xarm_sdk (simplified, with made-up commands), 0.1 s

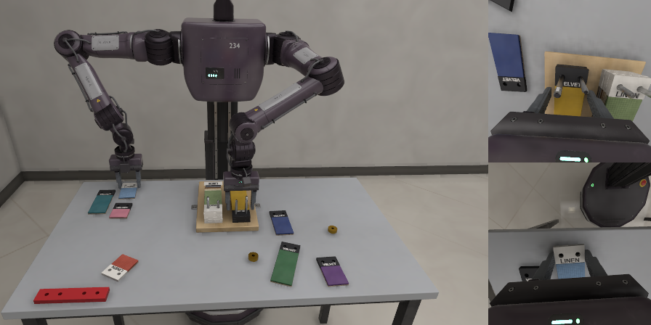R 202 -365 854, 0 -1 -100, -5 100 -1, 57. L 412 39 889, 0 0 -100, 0 -100 0, 70. Base. Camera 1356 -55 1553, -88 10 -47, 9 100 3
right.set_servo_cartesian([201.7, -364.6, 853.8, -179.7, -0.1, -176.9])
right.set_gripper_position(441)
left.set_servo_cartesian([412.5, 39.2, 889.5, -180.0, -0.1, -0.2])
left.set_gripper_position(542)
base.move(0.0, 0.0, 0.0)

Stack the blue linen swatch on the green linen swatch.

right.set_servo_cartesian([202.3, -363.6, 865.0, -179.9, -0.1, -176.9])
right.set_gripper_position(365)
left.set_servo_cartesian([412.4, 38.9, 901.8, -180.0, -0.1, -0.2])
